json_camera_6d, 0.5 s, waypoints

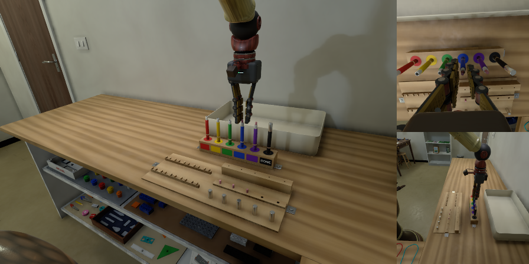R 149 -50 731, 7 89 44, 85 18 -50, 16. Base. Camera 436, -7 -90 -44
{"arm": {"position": [0.149, -0.050, 0.731], "rotation": [0.528, -0.410, 0.744, 0.846, 0.180, -0.502], "gripper": 0.016}, "base": [0.000, 0.000, 0.000]}

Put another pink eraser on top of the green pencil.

{"arm": {"position": [0.143, -0.051, 0.687], "rotation": [0.528, -0.410, 0.743, 0.846, 0.180, -0.502], "gripper": 0.016}, "base": [0.000, 0.000, 0.000]}
